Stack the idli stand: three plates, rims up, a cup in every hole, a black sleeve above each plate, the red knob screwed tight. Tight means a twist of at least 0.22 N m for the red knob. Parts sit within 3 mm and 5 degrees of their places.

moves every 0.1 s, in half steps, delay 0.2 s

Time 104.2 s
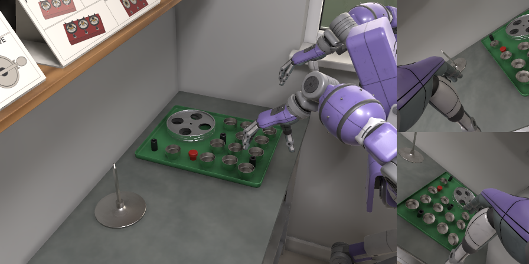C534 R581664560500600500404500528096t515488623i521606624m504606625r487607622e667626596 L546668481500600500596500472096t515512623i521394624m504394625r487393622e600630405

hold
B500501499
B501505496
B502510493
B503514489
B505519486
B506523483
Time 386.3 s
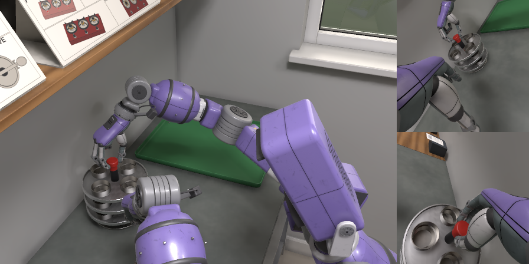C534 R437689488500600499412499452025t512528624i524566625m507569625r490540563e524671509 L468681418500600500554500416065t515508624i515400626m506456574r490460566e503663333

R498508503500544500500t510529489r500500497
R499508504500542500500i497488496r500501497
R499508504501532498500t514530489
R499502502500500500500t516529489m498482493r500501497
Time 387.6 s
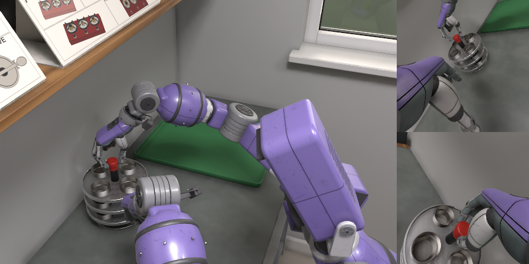C534 R437689488498600499402498478024t509528624i525565625m507569625r490543555e526671511 L468681418500600500554500416065t515508624i515400626m506456574r490460566e503663333

R498502499500480500500t497499500i501500500m501501500
R498502499500490500500t497499500i500501500m501502500
R500490500t498499499i500502500m500503500
R500468500t499498499i500503500m500504500
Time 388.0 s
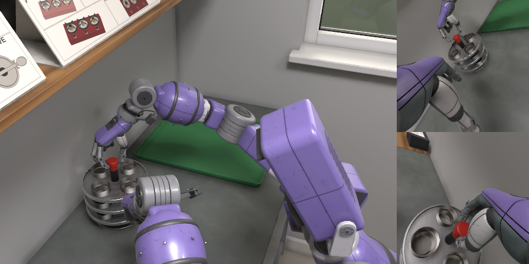C534 R436689488499600498408498461028t509525624i525566625m507570625r490543555e524672510 L468681418500600500554500416065t515508624i515400626m506456574r490460566e503663333

R515446497t503491500i500509500m500508500r500498504
R537432491t505486501i499514500m500513500r500497506
R566440491t505483501i499518500m499516500r500498507e537478521
R590462486t504487500i499514500r500499506
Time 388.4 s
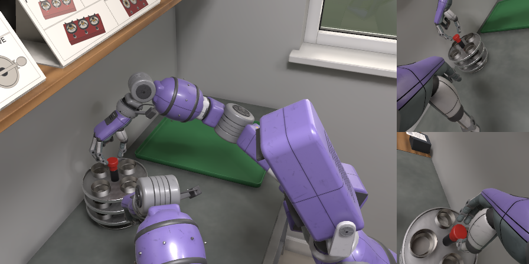C534 R439681488499600498408498461040t509520624i525572625m507577625r490542557e525668509 L468681418500600500554500416065t515508624i515400626m506456574r490460566e503663333

R599480484m499505500r500500505
R599484484
R582488486t501499500
R561492490
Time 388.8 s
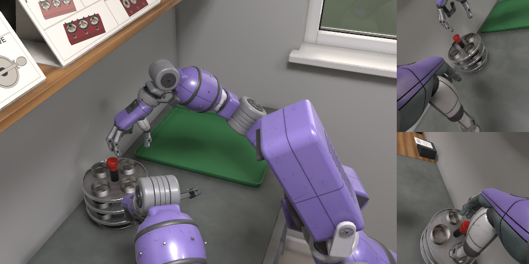C534 R457673485498600499408498461070t514505624i524589625m506590625r490541565e537669517 L468681418500600500554500416065t515508624i515400626m506456574r490460566e503663333

R535496494
hold
hold
hold
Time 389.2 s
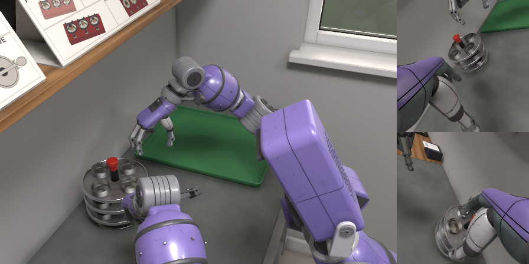C534 R469671483498600499408498461070t515504624i524589625m506590625r490541566e542670520 L468681418500600500554500416065t515508624i515400626m506456574r490460566e503663333

R500500500
hold
hold
hold
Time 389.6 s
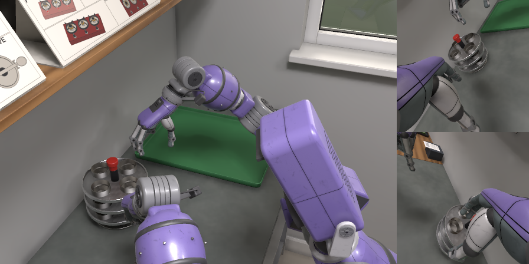C534 R469671483499600498408498461070t515504624i524589625m506590625r490541566e542670520 L468681418500600500554500416065t515508624i515400626m506456574r490460566e503663333

hold
hold
hold
hold
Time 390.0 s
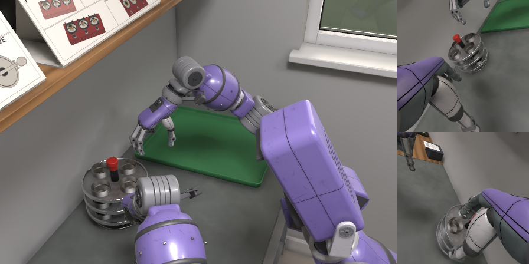C534 R469671483499600498408498461070t515504624i524589625m506590625r490541566e542670520 L468681418500600500554500416065t515508624i515400626m506456574r490460566e503663333

hold
